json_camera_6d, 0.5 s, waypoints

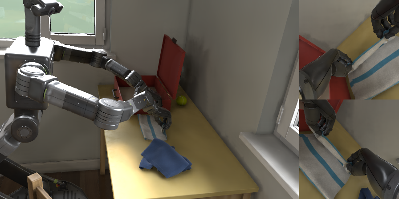R 61 135 1504, 4 87 49, 86 -28 43, 0, tips 16 51 121, 22 61 127, 3 55 125, -13 51 122, -28 53 109. L 29 63 1649, 6 90 44, -100 8 -3, 0, tips 17 -51 120, 23 -61 127, 4 -54 125, -13 -51 122, -27 -53 109. Base. Camera 818, 8 -90 -43
{"right": {"position": [0.061, 0.135, 1.504], "rotation": [-0.511, -0.406, 0.758, 0.859, -0.282, 0.428], "gripper": 0.000, "thumb": [0.016, 0.051, 0.121], "index": [0.022, 0.061, 0.127], "middle": [0.003, 0.055, 0.125], "ring": [-0.013, 0.051, 0.122], "little": [-0.028, 0.053, 0.109]}, "left": {"position": [0.029, 0.063, 1.649], "rotation": [0.065, 0.435, -0.898, -0.996, 0.081, -0.034], "gripper": 0.000, "thumb": [0.017, -0.051, 0.120], "index": [0.023, -0.061, 0.127], "middle": [0.004, -0.054, 0.125], "ring": [-0.013, -0.051, 0.122], "little": [-0.027, -0.053, 0.109]}, "base": [0.000, 0.000, 0.000]}

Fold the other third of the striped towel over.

{"right": {"position": [0.042, 0.154, 1.508], "rotation": [-0.514, -0.401, 0.758, 0.857, -0.270, 0.439], "gripper": 0.000, "thumb": [0.017, 0.061, 0.116], "index": [0.020, 0.045, 0.121], "middle": [0.004, 0.050, 0.122], "ring": [-0.013, 0.051, 0.122], "little": [-0.028, 0.053, 0.109]}, "left": {"position": [0.010, 0.082, 1.654], "rotation": [0.066, 0.434, -0.898, -0.996, 0.076, -0.037], "gripper": 0.000, "thumb": [0.017, -0.060, 0.116], "index": [0.020, -0.044, 0.120], "middle": [0.004, -0.050, 0.123], "ring": [-0.013, -0.051, 0.122], "little": [-0.027, -0.053, 0.109]}, "base": [0.000, 0.000, 0.000]}
